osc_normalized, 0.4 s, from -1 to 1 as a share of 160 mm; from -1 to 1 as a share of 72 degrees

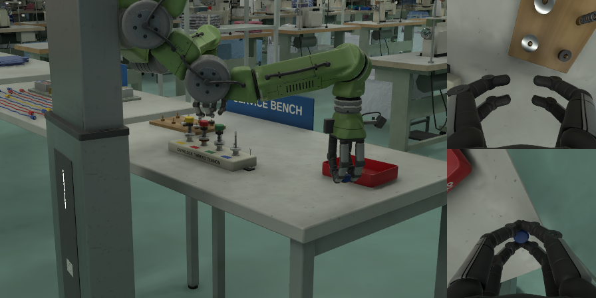R 362 -358 886, 0 -1 -100, -30 -95 1, 0, tips 19 -3 146, 18 3 147, -18 3 146, -18 -3 147. L 432 387 883, 3 -5 -100, 86 51 0, 34, tips 18 25 131, 18 -25 131, -18 -25 130, -18 25 130. Base. Camera -567 -1415 1313, 49 84 -25, 86 -50 0

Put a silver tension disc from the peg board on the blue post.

[0.000, 0.000, 0.000, 0.000, 0.000, 0.000, 1.00, 0.000, 0.000, 0.000, 0.000, 0.000, 0.000, 0.000, 0.000, 0.000, 0.000, 0.000, 0.000, -0.079, 0.251, -0.042, 0.028, 0.019, -0.071, 0.46, 0.000, 0.000, 0.000, 0.000, 0.000, 0.000, 0.000, 0.000, 0.000, 0.000, 0.000, 0.000, 0.000, 0.000, 0.000]
